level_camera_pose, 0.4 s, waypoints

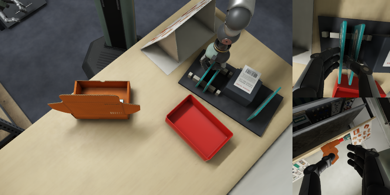R -608 928 773, 89 25 -39, 46 -42 78, 31, tips 0 -25 145, 23 23 147, 0 24 147, -23 24 146. L 276 923 493, 0 100 0, 80 0 -60, 5, tips 0 12 145, 23 -11 147, 0 -11 147, -23 -11 146. Base. Camera 1838, 0 94 35, 100 1 0
R348732443589525461546458578031t500500500i500500500m500500500r500500500 L569731373500600500580500440005t500500500i500500500m500500500r500500500 B500500500

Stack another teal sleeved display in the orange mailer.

R348732443589525461546458578032m500500499 L569726373500600500580500440000t500491497i500506498m500504498r500504499
